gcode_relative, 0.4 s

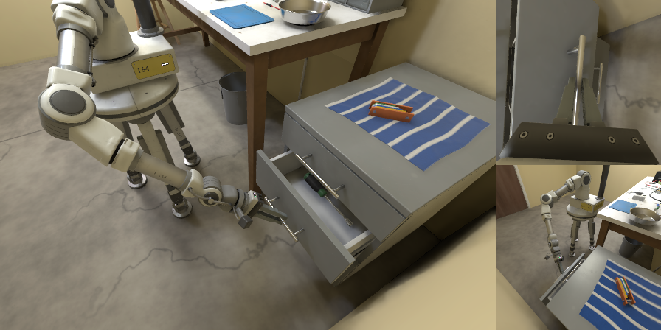R 601 255 54, 41 70 -58, 0 -64 -77, 12. Camera 850 11 685, -58 31 -75, 49 87 -1

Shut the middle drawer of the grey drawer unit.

G91 G1 X0.5 Y63.1 Z0.0 A0.0 B0.0 C0.0 S0.0
